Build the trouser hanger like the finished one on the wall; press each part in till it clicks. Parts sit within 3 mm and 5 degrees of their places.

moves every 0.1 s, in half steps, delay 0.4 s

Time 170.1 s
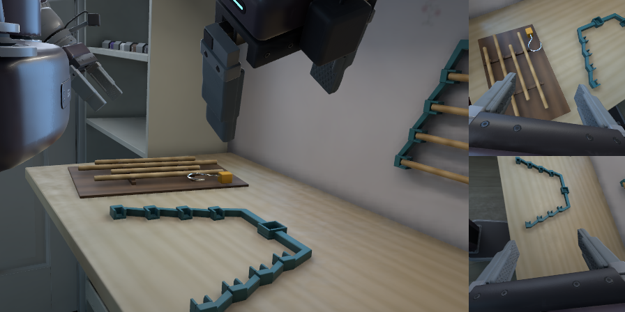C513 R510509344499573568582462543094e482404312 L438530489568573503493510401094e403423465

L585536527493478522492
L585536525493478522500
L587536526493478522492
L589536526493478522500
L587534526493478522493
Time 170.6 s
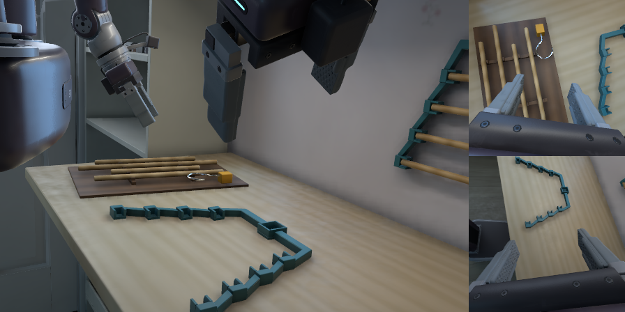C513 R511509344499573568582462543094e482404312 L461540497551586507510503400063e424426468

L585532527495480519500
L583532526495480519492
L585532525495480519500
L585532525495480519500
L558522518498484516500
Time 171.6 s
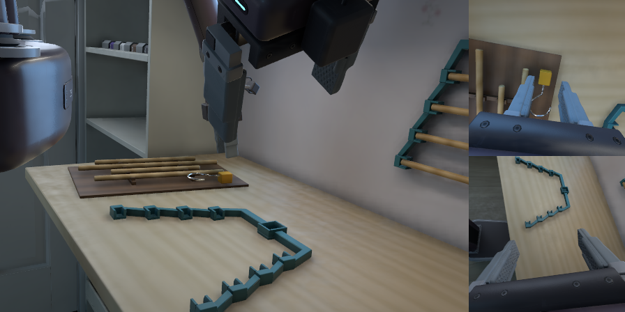C513 R511509344498573568582462543094e482404312 L502558509515599507542500409040e464449469

hold
hold
L497496497
L497496497
hold
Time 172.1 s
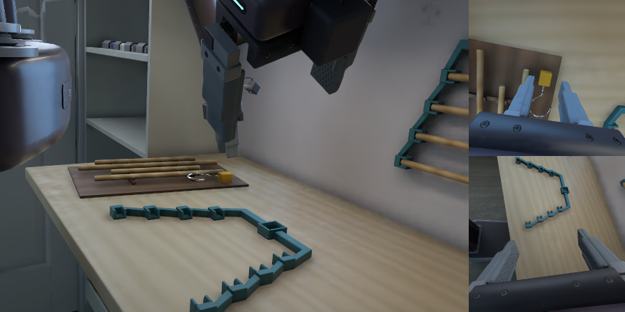C513 R511509344498573568582462543094e482404312 L502558509515599507543500410040e464449469

hold
L497530499500502500500
L494558500500504500500
L494562500
L497544499
L499522496
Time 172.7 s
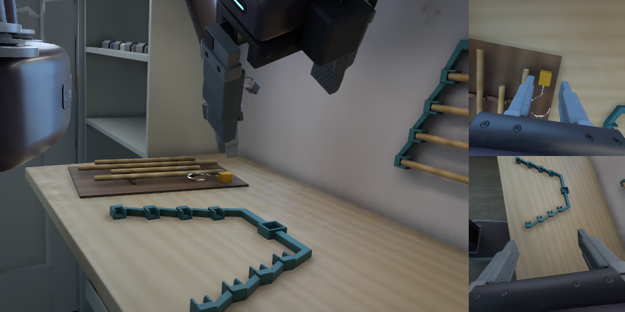C513 R511509344499573568582462543094e482404312 L501558509515599507543500410040e464449469

hold
hold
L497498499499500498460
hold
hold
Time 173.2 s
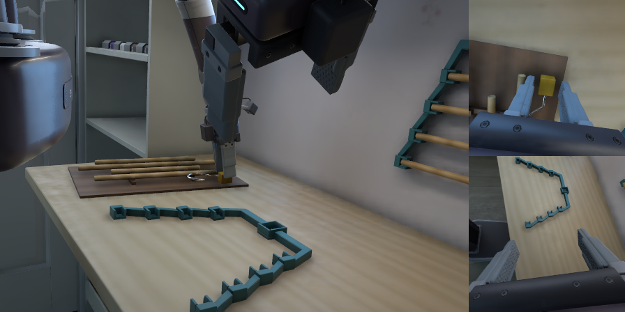C513 R511509344498573568582462543094e482404312 L501570509515599507541500409040e465459471

hold
hold
hold
L499472498
L501446497502502499500
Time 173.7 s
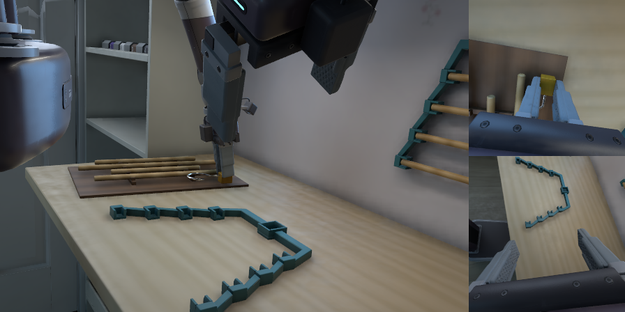C513 R511509344498573568582462543094e482404312 L501570509516598507541499409023e465459471

L506442487502516499500
L510456475500530500500
L514474469498538501500
L516486468498540501500
L515494466500540500500
L515496466500540500500
L513498467500540500500
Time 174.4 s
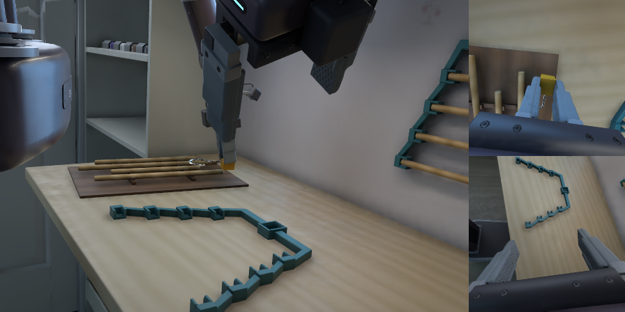C513 R511509344498573568582462543094e482404312 L502560506517598505528500404023e465449468

L513498467500540500500
L513498467500538500500
L515498466500538500500
L513498467499540498500
L513498467499540498500
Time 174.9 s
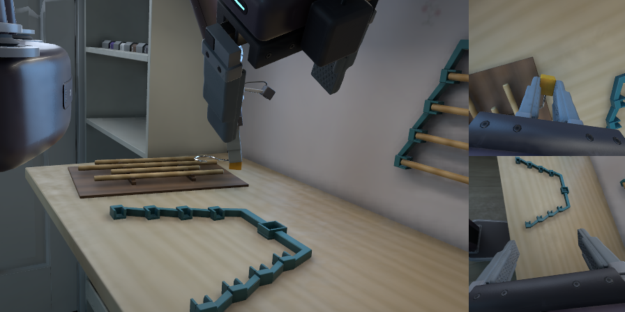C513 R511509344498573568582462543094e482404312 L506559498517598499495500400023e467448466

L514498469498540501500
L514498469498540501500
L514498469500540500500
L513500467500540500500
L513498467500540500500
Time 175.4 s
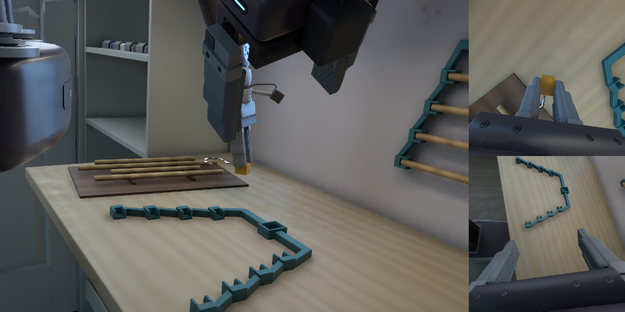C513 R511509344498573568582462543094e482404312 L510559490517598493460500408023e470448463

L513498467499540498500
L514498469499538498500
L511500468500538500500
L511500468500540500500
L511498468500540500500
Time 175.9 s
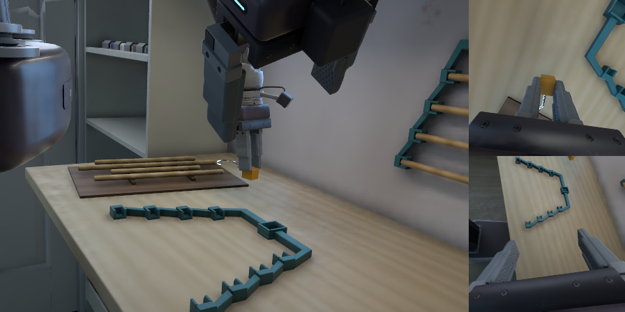C513 R511509344498573568582462543094e482404312 L514559481512598487428500431023e474449459

L512498470500540500500
L514498469500540500500
L512500470498540501500
L511500468498538501500
L512498470499538498500
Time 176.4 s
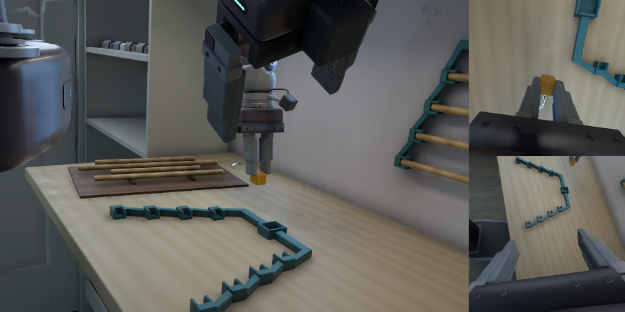C513 R511509344498573568582462543094e482404312 L518559474508598484410500457023e478450456

L512498470499540498500
L512498470500540500500
L512498470500540500500
L512498470500540500500
L512500470500540500500
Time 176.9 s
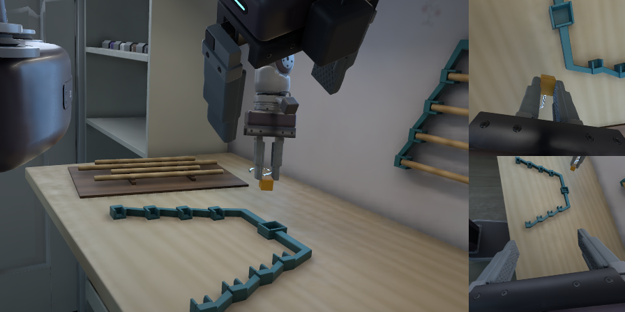C513 R511509344498573568582462543094e482404312 L521560466501598482400500492023e482451451

L513500472500538500500
L513498472500538500500
L512498470499540498500
L512498470499540498500
L512500470500540500500
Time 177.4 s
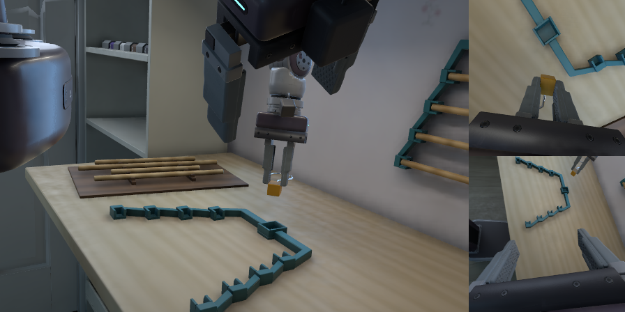C513 R511509344498573568582462543094e482404312 L525560457494598483405500532023e486454445

L513498472500540500500
L513498472500540500500
L513498472500540500500
L513500472500540500500
L511500474500536500500
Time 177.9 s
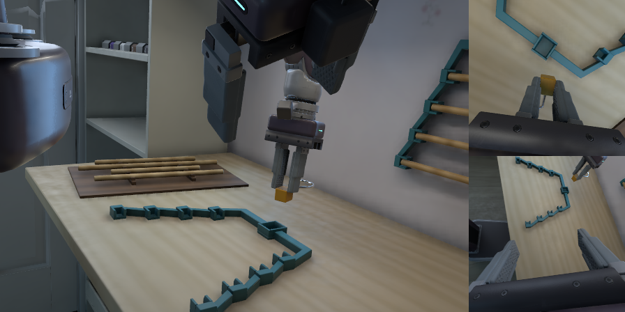C513 R511509344498573568582462543094e482404312 L529560451489598486420500560023e489455440

L507498484499522498500
L502498493
L497498499500502500500
hold
hold
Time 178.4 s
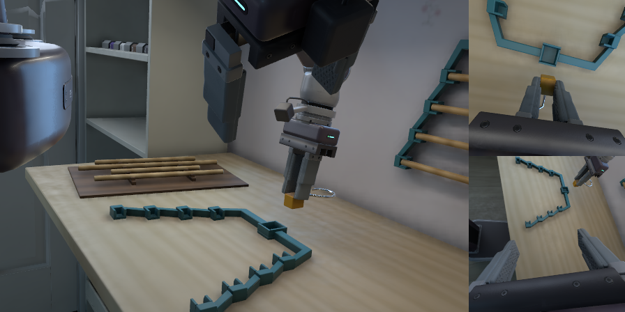C513 R511509344498573568582462543094e482404312 L533560443485598491448500585023e492457433

L498498501
hold
L496498501
hold
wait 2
L472508487499500498500
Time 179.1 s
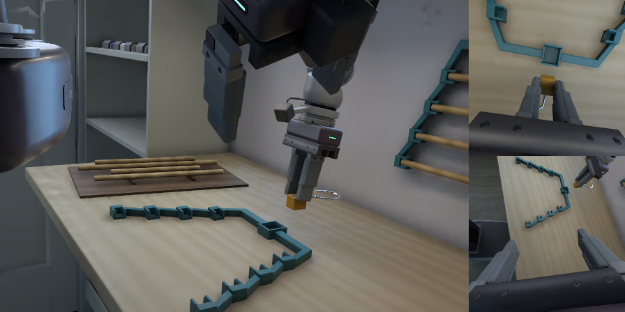C513 R511509344498573568582462543094e482404312 L533560443485598491450500586023e492457433

L448518475499502496500
L444522472
L460520479
L479520489
L490522497
L498522501
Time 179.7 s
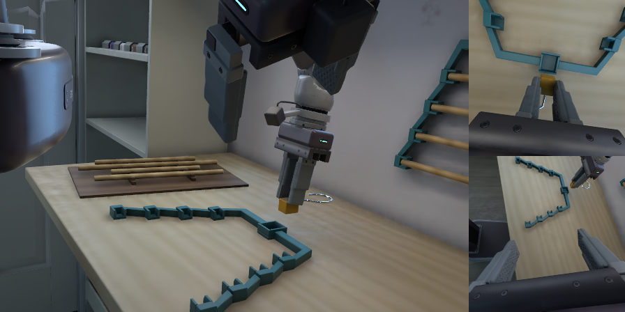C513 R511509344498573568582462543094e482404312 L526563440486599491450501587023e491453432

L498520501
L497520499
L497522499
L497526499
L496532500
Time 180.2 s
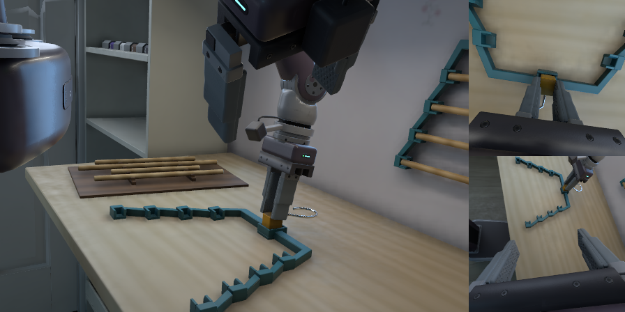C513 R511509344498573568582462543094e482404312 L523568438486599491450501587023e492455432

L496532500
hold
hold
L496510500
L496492501
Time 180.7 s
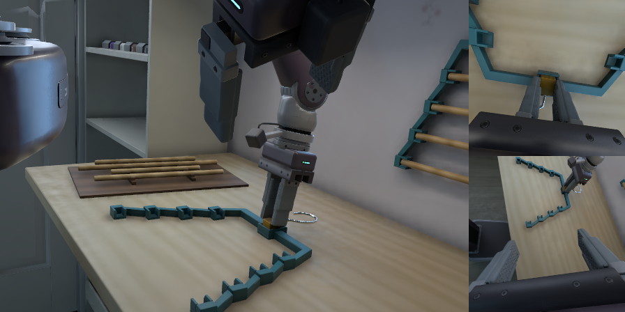C513 R510509343499573568582462543094e482404312 L523570437486599491451501587023e492458432

L496486501
hold
hold
hold
hold
L500498500
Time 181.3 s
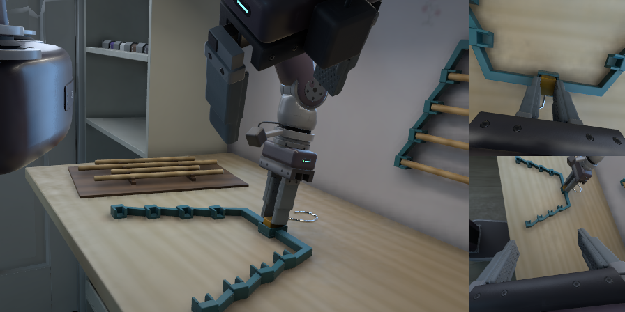C513 R511509344498573568582462543094e482405312 L523570438486599491450501587023e492456432

hold
hold
hold
L497502499
L497506499500500500511
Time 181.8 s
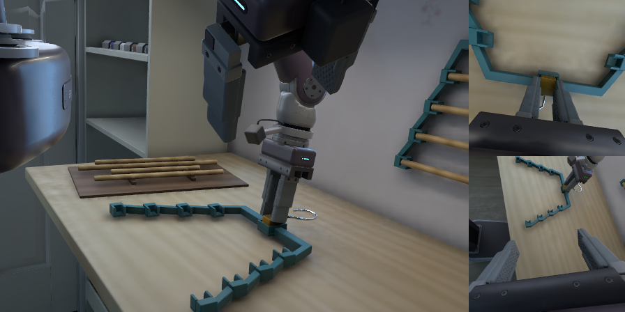C513 R511509344498573568582462543094e482404312 L523569438486599491450501587023e492456432

L498506501
hold
hold
hold
L497498499
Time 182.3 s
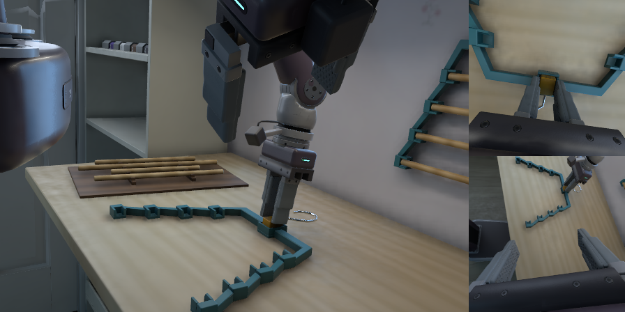C513 R511509344498573568582462543094e482404312 L523570438486599491450501587034e492456432

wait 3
L498472501
L497448503498498501500
L486442514496488500500
L475454525492474497500
L468470534489466494500
L468486538487464494500
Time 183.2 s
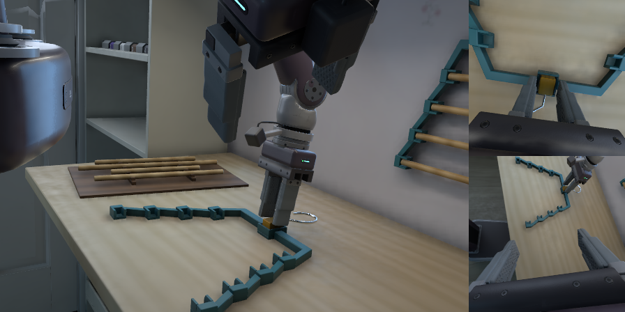C513 R511509344498573568582462543094e482404312 L523569438486599491450501587034e492455432

L468496540487464494500
L469498538487464494500
L467498536488464496500
L468498538490464495500
L468498538489464494500
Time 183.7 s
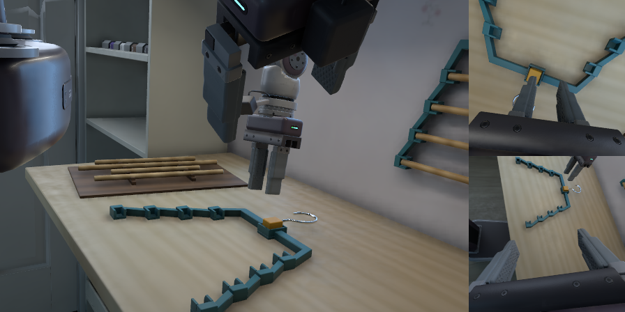C513 R511509344498573568582462543094e482404312 L517559444493598481433509574034e485445439

L469498538489464494497
L469498538489464494500
L468498538489464494500
L468498540487464494500
L470498539487466494500
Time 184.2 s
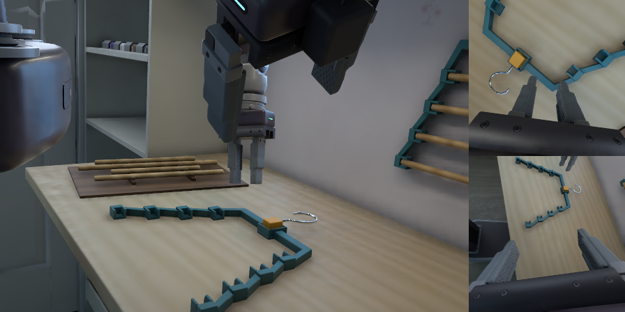C513 R511509344498573568582462543094e482404312 L509559454506595470414520547034e477444452

L470498539490466495500
L469498538490464495500
L469498538489464494500
L470498539489464494500
L469498542489464494500
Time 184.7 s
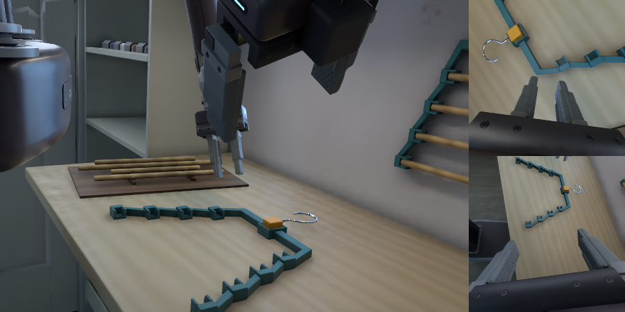C513 R511509344498573568582462543094e482404312 L501558466523590464405529511031e465445465

L468498540487464494500
L468498540487464494500
L471496541490464495500
L472496543490464495500
L469496542489464494500
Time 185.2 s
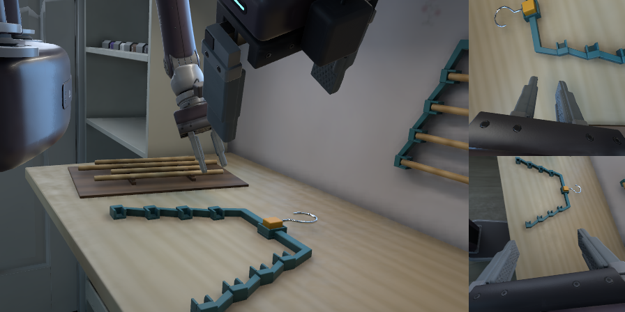C513 R511509344498573568582462543094e482404312 L494558475538586465408533480031e456446471

L469498542489464494500
L469498542489464494497
L469498542489464494497
L467498543490464495500
L467496543490464495500
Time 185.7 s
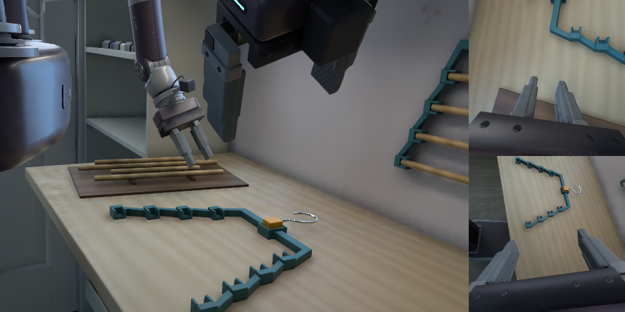C513 R511509344498573568582462543094e482404312 L487558487553580470421533448031e445449478

L469496542489464494500
L469498542489464494500
L467498543487464494500
L468496545489464494500
L468498545490462495500
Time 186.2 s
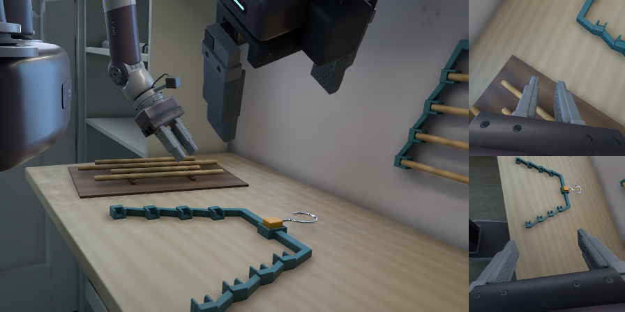C513 R511509344498573568582462543094e482404312 L479558498565574482444530423028e434452482

L467498543490462495500
L465498543489464494500
L465498543489464494500
L466498545490464495500
L466498545490464495500
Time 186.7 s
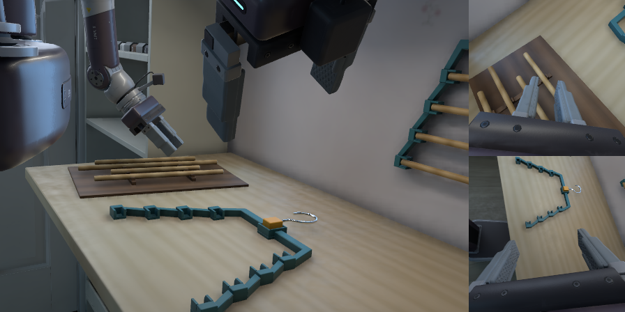C513 R511509344498573568582462543094e482404312 L470557510572569497474523406028e425454484

L467498543489464494500
L465498543489464494500
L465496543490464495500
L464496546488462496500
L466498541490466495500
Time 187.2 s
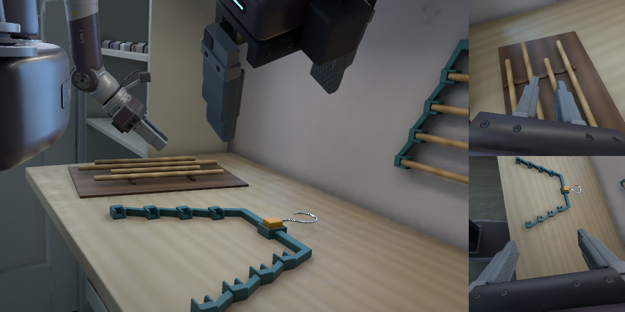C513 R510509344499573568582462543094e482404312 L461558523574565515510512401028e416457486

L480498525494478496500
L492498507
hold
hold
hold
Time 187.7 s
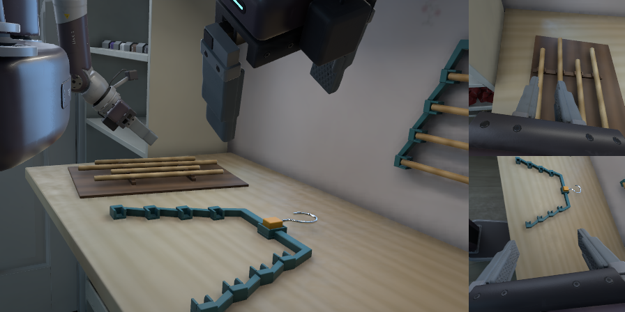C513 R510509344499573568582462543094e482404312 L453557534571564530538501408028e413459486

hold
L501496497
L502496495
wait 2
L499498498
L499502498
